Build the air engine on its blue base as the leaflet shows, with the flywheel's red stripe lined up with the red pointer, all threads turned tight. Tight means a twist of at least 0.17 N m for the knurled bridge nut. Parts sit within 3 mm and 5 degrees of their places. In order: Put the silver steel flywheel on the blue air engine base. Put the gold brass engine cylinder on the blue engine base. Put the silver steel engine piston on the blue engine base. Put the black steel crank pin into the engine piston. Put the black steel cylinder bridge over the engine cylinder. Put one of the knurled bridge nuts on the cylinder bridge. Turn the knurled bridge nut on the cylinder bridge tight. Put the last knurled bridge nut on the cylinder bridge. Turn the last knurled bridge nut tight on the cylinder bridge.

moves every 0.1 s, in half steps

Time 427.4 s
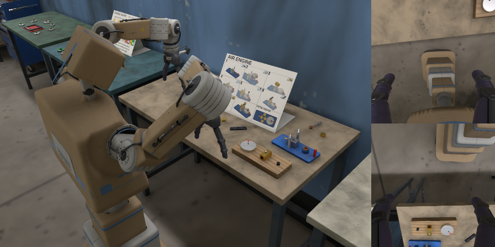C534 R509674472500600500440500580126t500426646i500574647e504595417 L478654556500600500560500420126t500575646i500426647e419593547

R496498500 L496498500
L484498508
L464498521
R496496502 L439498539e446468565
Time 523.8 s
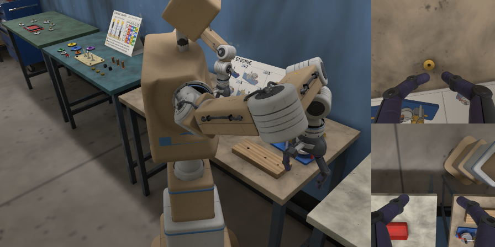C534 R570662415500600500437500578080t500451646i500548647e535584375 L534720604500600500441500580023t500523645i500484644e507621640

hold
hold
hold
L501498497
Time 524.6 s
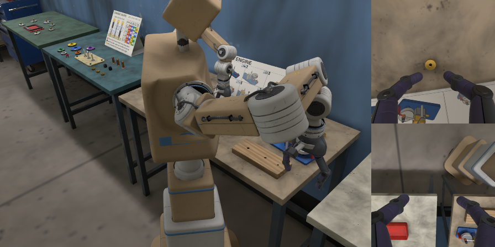C534 R570662414500600500437500578080t500451646i500548647e535584375 L534720603500600500441500580035t500526646i500475646e508621639

L497510495
L497524488
L498534490
L497540493
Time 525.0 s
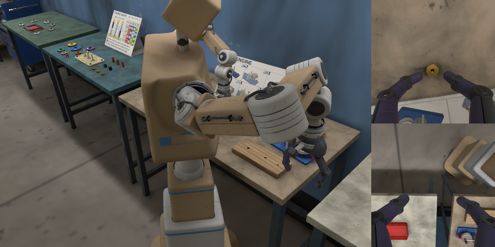C534 R570662414500600500437500578080t500451646i500548647e535584375 L534726601500600500440500580035t500526646i500475646e511623638

L497536497
L497528499
L497516499
hold
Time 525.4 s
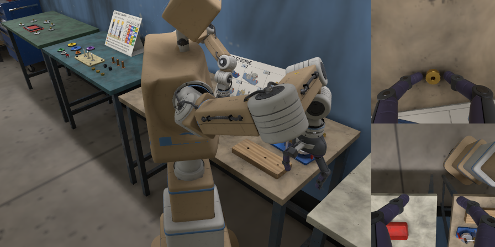C534 R570662414500600500437500578080t500451646i500548647e535584375 L534732601500600500441500580035t500526646i500475646e513627637

hold
hold
Lt500496500i500505500
hold
Lt500496500
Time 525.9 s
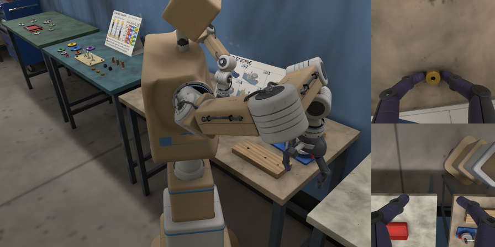C534 R570662414500600500437500578080t500451646i500548647e535584375 L534732601500600500441500580027t500522646i500478646e513627637

Lt500496500i500505500
Lt500496500i500505500
Lt500496500i500505500
Lt500499499i500502499
Lt500496498i500507497
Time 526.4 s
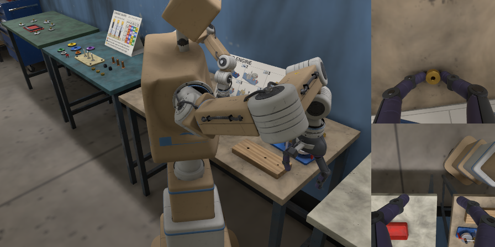C534 R570662414500600500437500578080t500451646i500548647e535584375 L534732601500600500441500580022t500519646i500481647e513627637

Lt500493497i500511495
Li500511496
Li500510497
Lt500493498
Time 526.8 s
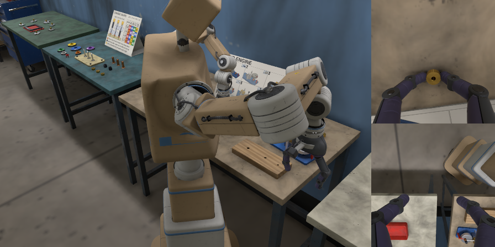C534 R570662414500600500437500578080t500451646i500548647e535584375 L534732601500600500441500580020t500519645i500483646e513627637

hold
hold
L506480493502496499500
L517466479502492499500e528484494
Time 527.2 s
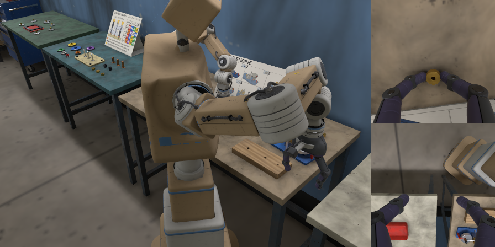C534 R570662415500600500437500578080t500451646i500548647e535584375 L535731600500600500440500580020t500519645i500482646e513626637

L540462453500484500500
L560466430500476500500
L571466416501470502500
L576466412501470502500
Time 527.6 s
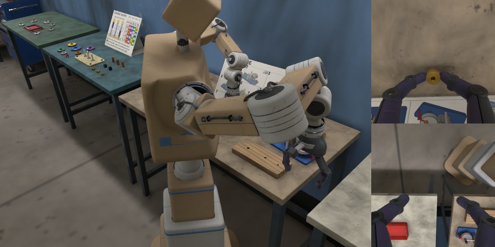C534 R570662414500600500437500578080t500451646i500548647e535584375 L547723587500600500427500569020t500519645i500482646e530624629

L574466413500470500500
L572466414500470500500e578484422
L574466413499468498500e571480416
L573468415499470498500
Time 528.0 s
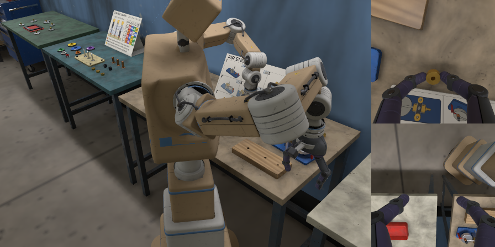C534 R570662414500600500437500578080t500451646i500548647e535584375 L563717568500600500414500551020t500519645i500482646e547621612

L575466415499470498500
L573466415500470500500
L574466413500470500500e541480397
L573468415499470498500e533470395
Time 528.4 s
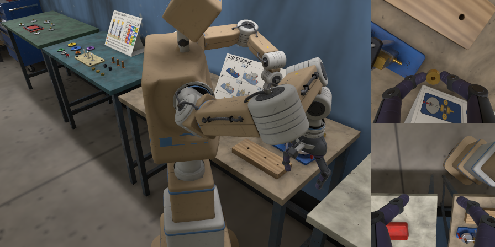C534 R570662414500600500437500578080t500451646i500548647e535584375 L580710549499600500404499530020t500519645i500482646e558618591

L572470418498470496500e522478395
Re502504504 L570476422498472496500
L552490441499478498500
L532504465499486498500
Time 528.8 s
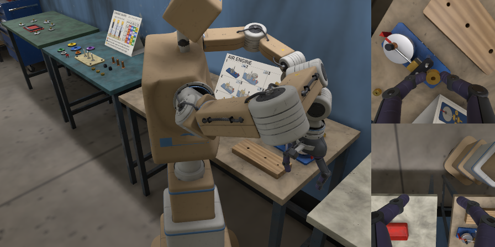C534 R570662414500600500437500578080t500451646i500548647e535585375 L595706533499600500400499510020t500519645i500482646e561616570

L516502486
hold
hold
hold
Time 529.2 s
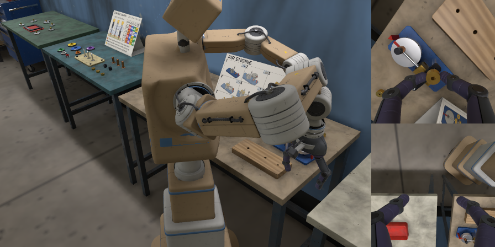C534 R570662414500600500437500578080t500451646i500548647e535584375 L597706531500600500400500507020t500519645i500482646e561617566

L496498502
hold
L495498504
L494498507
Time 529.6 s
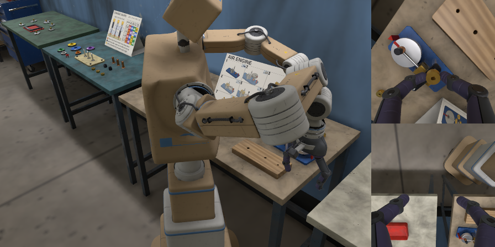C534 R570662414500600500437500578080t500451646i500548647e535584375 L597707531500600500400500507020t500519645i500482646e561617566

L496498506500498500500
L497498503
hold
hold
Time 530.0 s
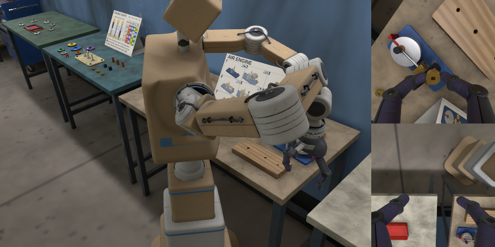C534 R570662414500600500437500578080t500451646i500548647e535584375 L597707531500600500400500506020t500519645i500482646e561617566

L495500503
L494504501
L493506499499500498500
L493506499
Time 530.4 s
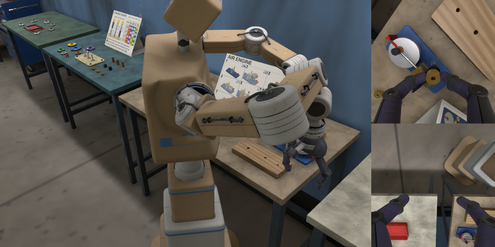C534 R570662414500600500437500578080t500451646i500548647e535584375 L597708531501600500400501506020t500519645i500482646e561618567

L494506501499500498500
L496506502
L496506502
L496506502
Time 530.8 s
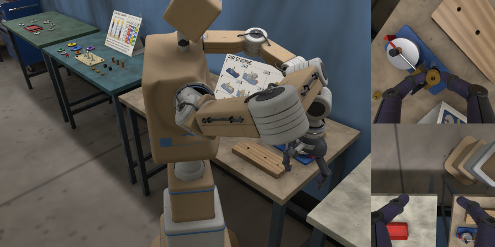C534 R570662414500600500437500578080t500451646i500548647e535584375 L596710531501600499400501506020t500518645i500482646e561619567

L496506502
L496504502
L496496502
hold
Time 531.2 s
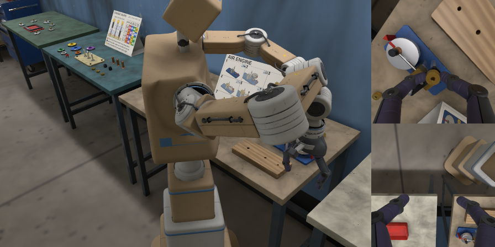C534 R570662414500600500437500578080t500451646i500548647e535584375 L596710531501600499400501506020t500518645i500482646e561620567

hold
hold
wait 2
L497498503501546502500t500493498i500511496
L497498503501594502500i500512496
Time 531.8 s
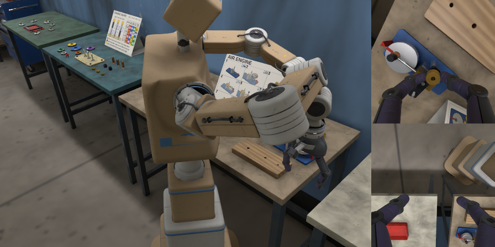C534 R570662414500600500437500578080t500451646i500548647e535584375 L597710531500600500405500530020t500519645i500482646e561619566

L497498503501612502500
L497496503500612500500
L497498503500610500500e499474483
L497498503500612500500
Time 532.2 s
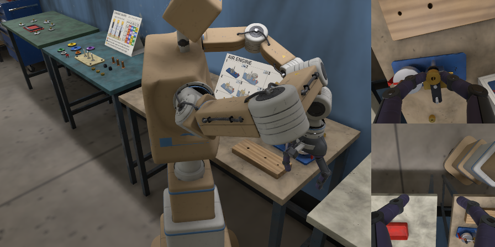C534 R570662414500600500437500578080t500451646i500548647e535584375 L597710531499600500459500591020t500519646i500483646e561614564

L497496503499610498500
L497498503499610498500e498498496
L497498503500612500500e500506496
L497498503500612500500e500506496
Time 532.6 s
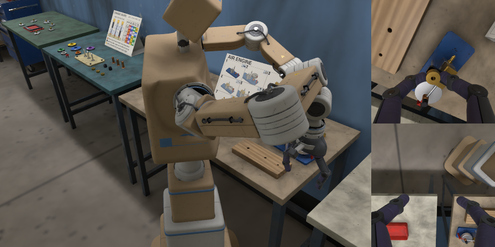C534 R570662414500600500437500578080t500451646i500548647e535584375 L596710531500600500540500592020t500519646i500483646e561612563

L496498502500610500500e498504492
L496498502500614500500e499506494
L496498502499612498500
L496498502499612498500e499504498
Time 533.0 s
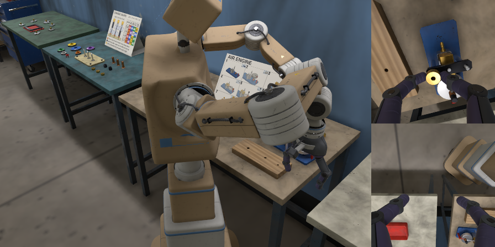C534 R570662414500600500437500578080t500451646i500548647e535584375 L596710531500600500595500531020t500519646i500483646e561611563

L496498502500612500500
L496498502500610500500e499504494
L496498502500614500500e500508496
L496498502500612500500
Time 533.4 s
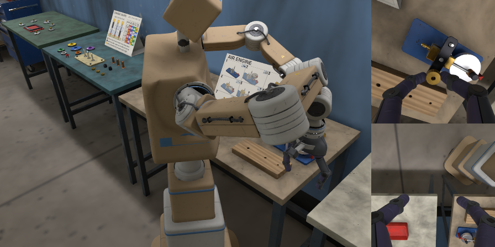C534 R570662414500600500437500578080t500451646i500548647e535584375 L597710531500600500587500451020t500519646i500483646e561612563

L496498502500614500500e498504492
L496498502500614500500e501508497
L496498502498610501500e502506499
L496498502500614500500e504504498
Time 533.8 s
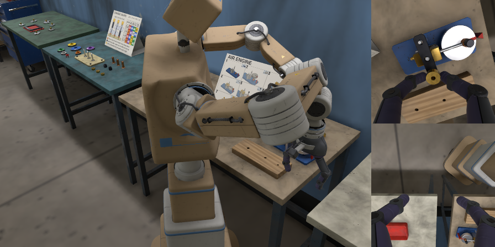C534 R570662414500600500437500578080t500451646i500548647e535584375 L597710531500600500520500402020t500519646i500483646e561612563

L496498502500612500500e502502495
L496498502500612500500e502500495
L496498502500612500500
L495498503500604500500
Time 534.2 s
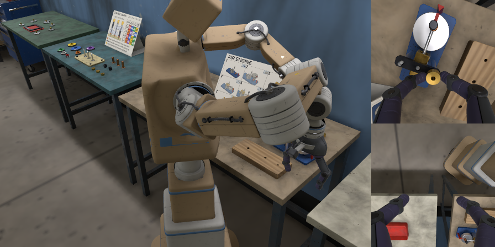C534 R570662414500600500437500578080t500451646i500548647e535584375 L597711531500600501441501419020t500519646i500483646e561611562

L495498503498564501500
hold
L495498504500502500500
hold
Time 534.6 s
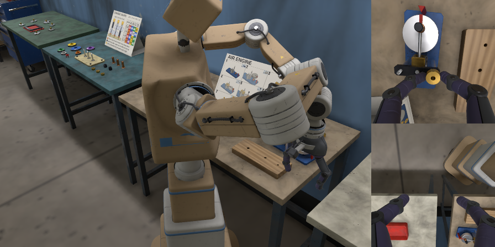C534 R570662414500600500437500578080t500451646i500548647e535584375 L597711531500600500426500432020t500518646i500482646e561609562

Lt500494498i500509497
Lt500498499i500503499
L495498504499492498500t500501500i500499500
L497498503499452498500t500503500i500497500
L497498503500410500500t500503500
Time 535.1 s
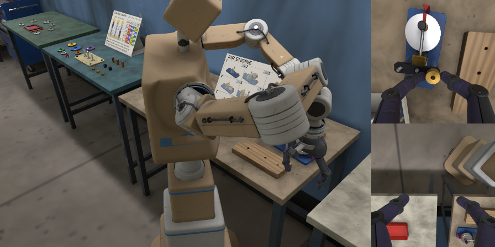C534 R570662414500600500437500578080t500451646i500548647e535584375 L596711531500600500437500422024t500520646i500480647e561609563

L497498503498390501500
L499498503500386500500i500499500
L498498501500386500500t500501500i500499500
L496498502500386500500i500499500
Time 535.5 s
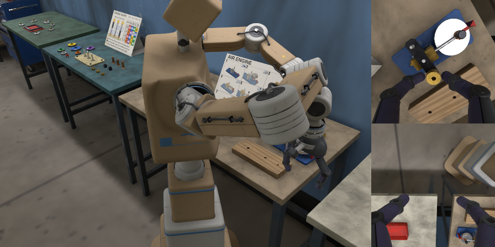C534 R570662414500600500437500578080t500451646i500548647e535584375 L597711531500600500516500401027t500522646i500479646e561615565

L495498503500388500500
L496498502500386500500i500499500
L496498502500386500500e498516496
L497496503500388500500e498506496
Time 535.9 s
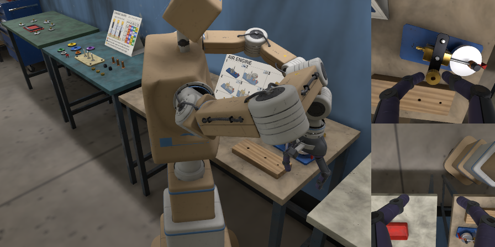C534 R570662414500600500437500578080t500451646i500548647e535584375 L597711531500600500585500448029t500523646i500478646e561619566

L496496502500390500500e499502494
L496498502500386500500e498500492
L496498502500384500500e498502492
L497496503500388500500e497500495
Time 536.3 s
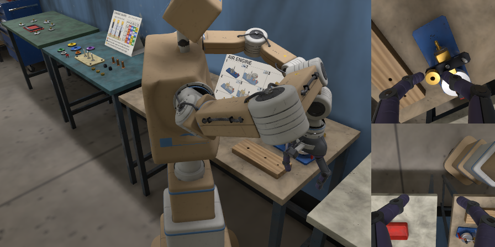C534 R570662414500600500437500578080t500451646i500548647e535584375 L597711531500600500595499530029t500523646i500478646e561619566

L495498503498388501500e499502498
L495498503498386501500e499502498
L497498503500386500500e498498492
L496498502500388500500
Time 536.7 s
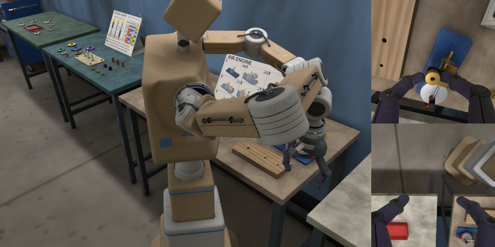C534 R570662414500600500437500578080t500451646i500548647e535584375 L597711531500600500541500591029t500523646i500477646e561619566

L496496502500388500500e499506494
L497498503498386501500e500500496
L497496503500388500500e497500495
L496496502500388500500e498498492
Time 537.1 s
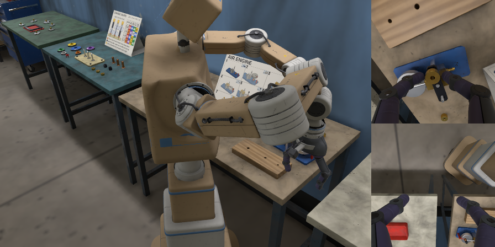C534 R570662414500600500437500578080t500451646i500548647e535584375 L597711531500600500458500591029t500523646i500477646e561620566

L496498500498386501500e501498493
L496498502498388501500
L495498504500386500500e497506499
L497498503500394500500
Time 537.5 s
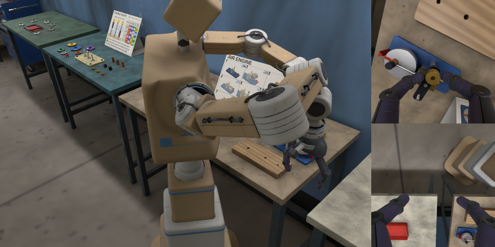C534 R570662414500600500437500578080t500451646i500548647e535584375 L596711531500600500404500529029t500523646i500477646e561620566

L496496502500434500500
L496498502500474500500
L496498502
hold
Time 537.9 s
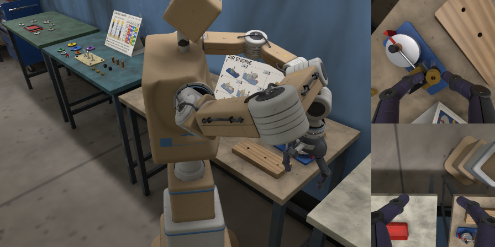C534 R570662414500600500437500578080t500451646i500548647e535584375 L597711531500600500400500499029t500523646i500477646e561621566

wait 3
L497496503
hold
L496496502
hold
hold
Lt500496500i500505500
L494498501499500498500
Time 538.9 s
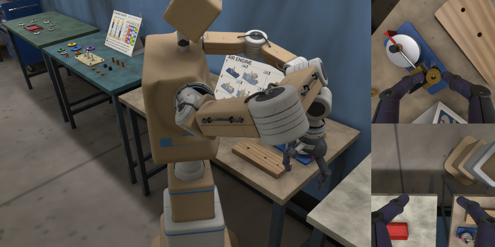C534 R570662414500600500437500578080t500451646i500548647e535584375 L597710531500600500400500499027t500522646i500478646e561621566

Lt500496500i500505500
L496498502500508500500t500496500i500500501
L496498502500546500500t500499500i500503499e501484488
L496498502500588500500t500496499i500509497
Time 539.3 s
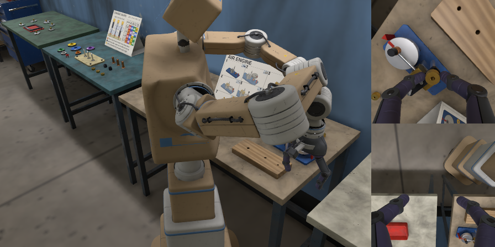C534 R570662414500600500437500578080t500451646i500548647e535584375 L596711531500600500401500514023t500519646i500480647e561620566

L497498503500610500500t500493497i500514495
L497498503500612500500t500492497i500513495
L497496503499614498500t500491497i500513496
L497496503499612498500
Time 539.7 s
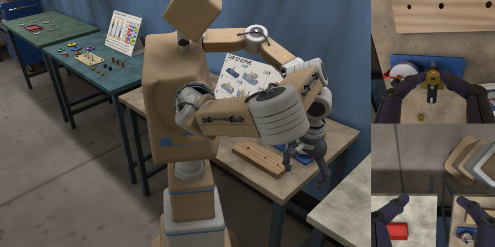C534 R570662414500600500437500578080t500451646i500548647e535584375 L596711531500600500443500582020t500518646i500482646e561615565

L497496503502612499500
L496496502502612499500
L496498502500612500500e501494493
L496496502500612500500
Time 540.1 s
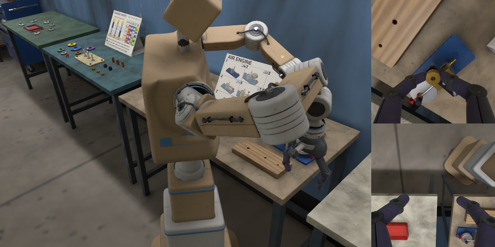C534 R570662414500600500437500578080t500451646i500548647e535584375 L596711531500600500524500597019t500518646i500482647e561612564

L496496502500612500500e500504496
L496498502500612500500
L496498502500610500500e499506494
L496496502499612498500e499504498
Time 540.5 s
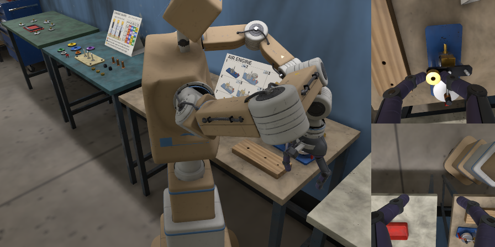C534 R570662414500600500437500578080t500451646i500548647e535584375 L596711531500600500588500547019t500518646i500483647e561611563

L496498502499612498500e498502496
L496498502501612497500e501502497
L496496502502612499500e499508494
L496498502500612500500e501506497
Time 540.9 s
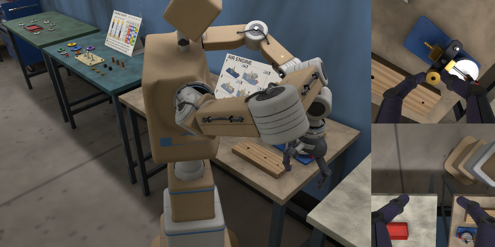C534 R570662414500600500437500578080t500451646i500548647e535584375 L597711531501600500594499465019t500518646i500483647e561612564

L496498502500614500500e500502496
L496496502500612500500e500504496
L496498500500612500500
L496498502500614500500e502500495
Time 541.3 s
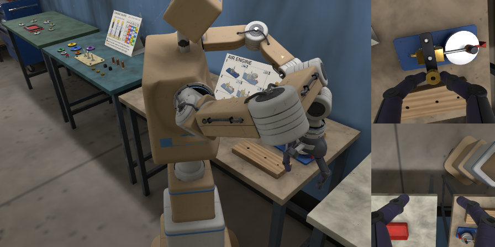C534 R570662414500600500437500578080t500451646i500548647e535585375 L597711531500600500537500407019t500518646i500482647e561611563

L495496503499614498500e501506497
Re505500502 L495498503499614498500e500506500
L495498503500612500500
L495496503502606499500e498494492
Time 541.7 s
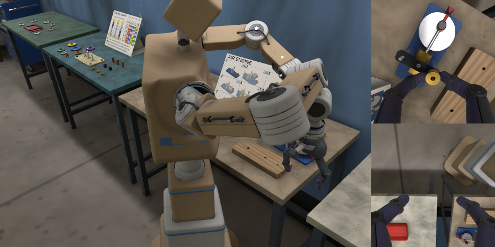C534 R570662414499600500437500578080t500451646i500548647e535585375 L596711531500600500454500411019t500518646i500482647e561611563

L496496502500566500500
hold
hold
hold
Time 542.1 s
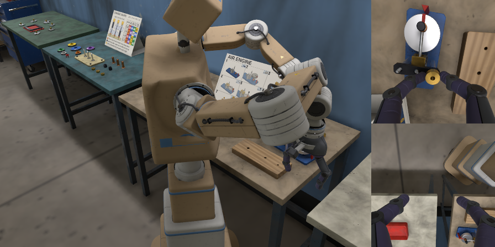C534 R570662414500600500437500578080t500451646i500548647e535585375 L597711531500600500430500428019t500518646i500482647e561610563

Lt500494498i500510497
L497498503500492500500t500498499i500504499
L497498503500454500500t500501500i500499500
L497498503500412500500t500503500i500497500
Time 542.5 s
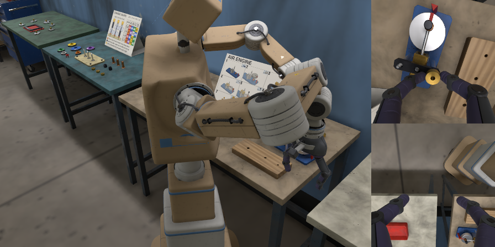C534 R570662414500600500437500578080t500451646i500548647e535585375 L596711531500600500449500414022t500519646i500480647e561611563

L497498503500390500500t500504500i500496500
L497498503500386500500
L496496502500386500500
L497496503500386500500
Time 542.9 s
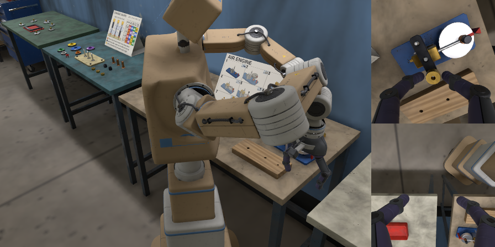C534 R570662414500600500437500578080t500451646i500548647e535585375 L597711531500600500531500405029t500523646i500477647e561616565

L496498502500388500500
L496498502500388500500
L497498503500390500500e501504493
L496498502500386500500
